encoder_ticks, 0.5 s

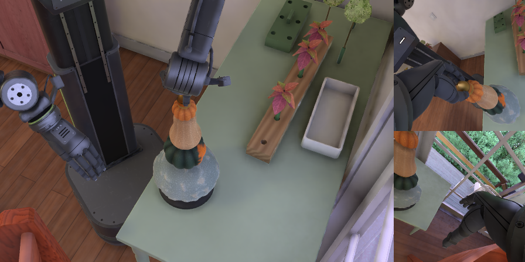R joints 98 70 -124 135 -142 47 -116, 414 -202 374, 0 1 -100, 92 39 0, 81, tips 13 -10 103, 18 89 104, 3 89 105, -11 91 102, -24 88 86. L joints 116 0 -141 85 152 -80 -154, 419 54 417, 1 -1 -100, 93 -36 1, 24, tips 14 -21 105, 21 -56 106, 5 -59 105, -8 -36 47, -18 -35 43. Torso joints 919. Base. Camera 961 -279 1179, -48 33 -82, 56 83 0
3160,2844,642,3587,427,2586,729,81,13,-10,103,18,89,104,3,89,105,-11,91,102,-24,88,86,3369,2048,446,3020,3774,1136,300,24,14,-21,105,21,-56,106,5,-59,105,-8,-36,47,-18,-35,43,919,0,0,2048

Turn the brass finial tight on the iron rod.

3162,2846,642,3589,428,2586,728,81,13,-11,103,18,90,104,3,90,105,-11,91,102,-23,88,85,3269,2370,625,3170,3698,1407,982,36,13,-15,105,20,-63,106,5,-63,105,-8,-35,51,-19,-34,47,919,0,0,2048
